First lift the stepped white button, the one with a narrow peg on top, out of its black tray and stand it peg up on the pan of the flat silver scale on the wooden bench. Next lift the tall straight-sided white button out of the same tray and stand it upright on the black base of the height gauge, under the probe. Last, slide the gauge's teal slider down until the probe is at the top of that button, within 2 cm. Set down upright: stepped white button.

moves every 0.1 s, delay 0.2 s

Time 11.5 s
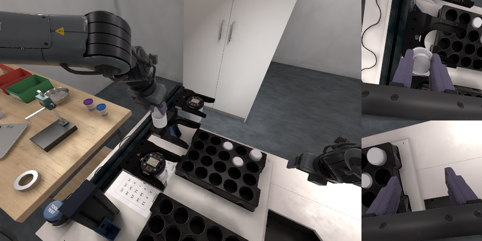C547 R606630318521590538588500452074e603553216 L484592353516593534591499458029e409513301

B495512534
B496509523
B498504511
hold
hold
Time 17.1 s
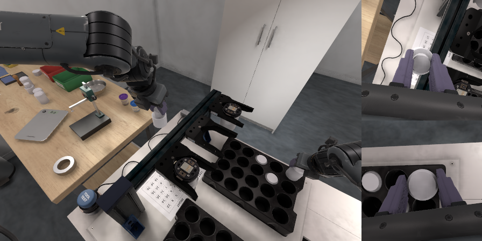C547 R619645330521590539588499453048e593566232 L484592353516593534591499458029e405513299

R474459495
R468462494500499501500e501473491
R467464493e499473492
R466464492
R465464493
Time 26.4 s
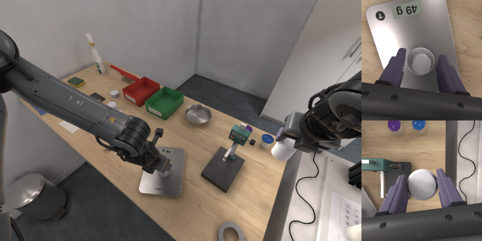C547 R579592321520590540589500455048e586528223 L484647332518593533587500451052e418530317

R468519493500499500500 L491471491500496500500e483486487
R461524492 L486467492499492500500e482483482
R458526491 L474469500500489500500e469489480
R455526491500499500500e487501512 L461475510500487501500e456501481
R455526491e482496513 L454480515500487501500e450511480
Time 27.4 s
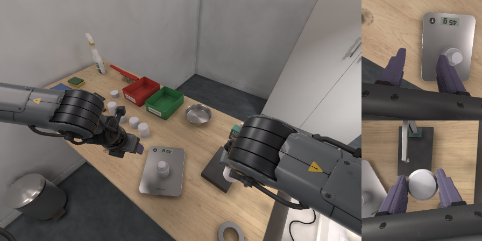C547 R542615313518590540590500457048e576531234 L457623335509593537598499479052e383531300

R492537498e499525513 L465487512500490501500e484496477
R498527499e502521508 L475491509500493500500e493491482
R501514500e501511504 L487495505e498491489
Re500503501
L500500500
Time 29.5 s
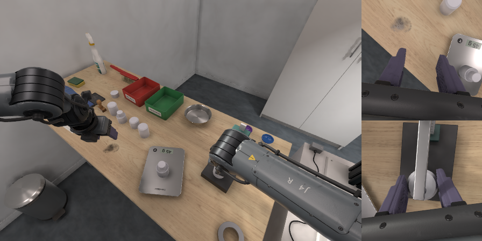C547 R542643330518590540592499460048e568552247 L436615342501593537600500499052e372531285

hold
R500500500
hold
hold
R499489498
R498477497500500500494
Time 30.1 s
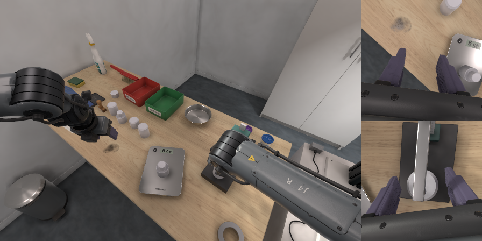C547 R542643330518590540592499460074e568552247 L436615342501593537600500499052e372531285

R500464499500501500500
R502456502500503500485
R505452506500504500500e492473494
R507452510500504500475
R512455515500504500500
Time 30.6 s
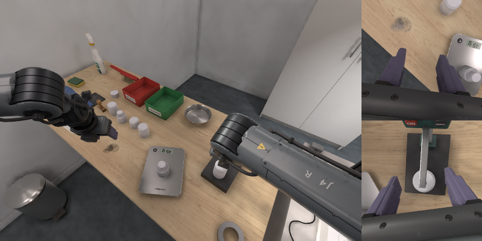C547 R542626330519590540590500457066e569544244 L436615342501593537600499499052e372531285

R517461521499505501490
R523475529499505501500
R526489534500505500496
R523498528
R517500520501502499500
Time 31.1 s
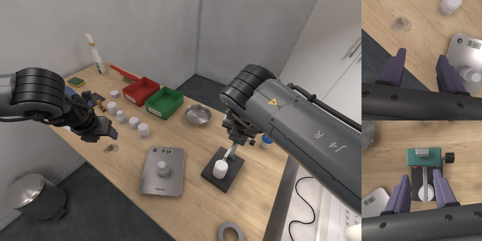C547 R552607342521590537586500450034e560537245 L436615342501593537600500499052e372531285

R509501511
hold
hold
hold
R500507500
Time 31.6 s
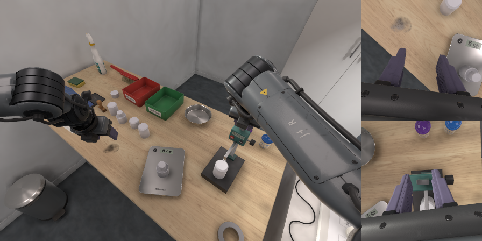C547 R557607349523590537585500447034e551543250 L436615342501593537600500499052e372531285

R500513500
R500516500
R501515500
R501515500
R500514500
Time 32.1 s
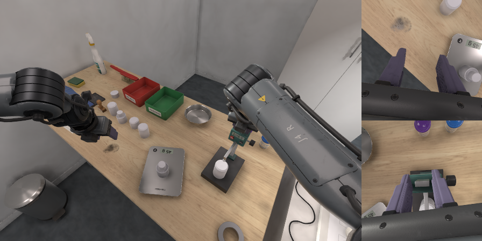C547 R557612349523590537585500447034e552545250 L436615342501593537600500499052e372531285

R500513500
R500511500
R500509500
R500506500
R500504500
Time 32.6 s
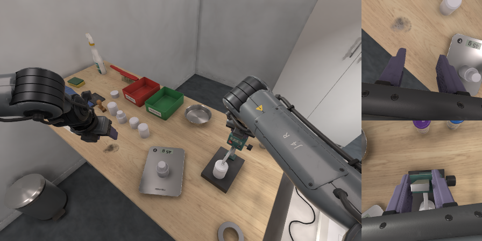C547 R557619349523590537585500447034e554548251 L436615342501593537600500499052e372531285

hold
hold
hold
R498489496500500500510
R495476492500500500531
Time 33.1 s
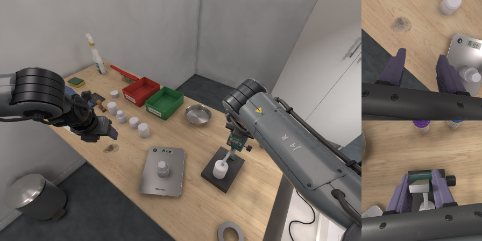C547 R557620349523590537585500447034e554549251 L436615342501593537600500499052e372531285

R491465486
R487461479500500500540
R484460474499500500530
R483463472499500500525e505466481
R485470476e501468481
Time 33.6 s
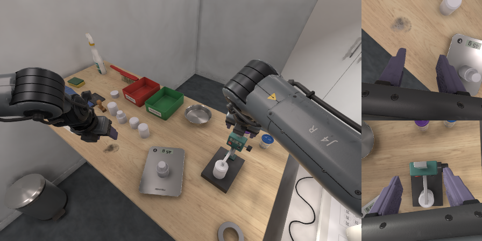C547 R553604342523590538585500447076e558539246 L436615342501593537600499499052e372531285

R490479482e498475485
R494490491e497487492
R498497497
hold
hold
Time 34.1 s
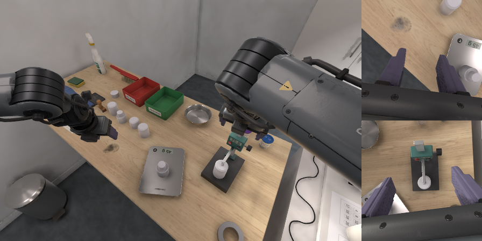C547 R547592332523590537585500448094e559524238 L436615342501593537600499499052e372531285

hold
hold
hold
hold
hold
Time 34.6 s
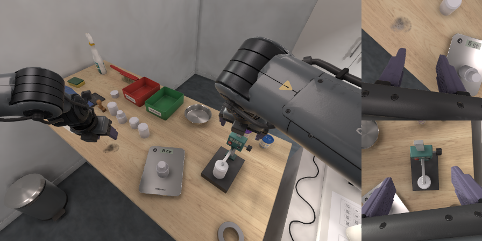C547 R547592332523590537585500447094e559524238 L436615342501593537600500499052e372531285

hold
hold
hold
hold
hold
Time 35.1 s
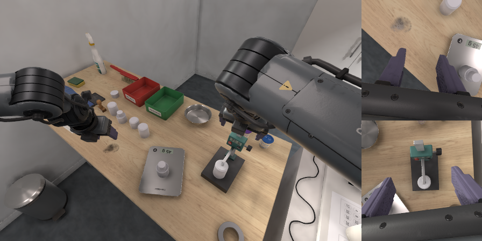C547 R547592332523590537585500447094e559524238 L436615342501593537600500499052e372531285

done
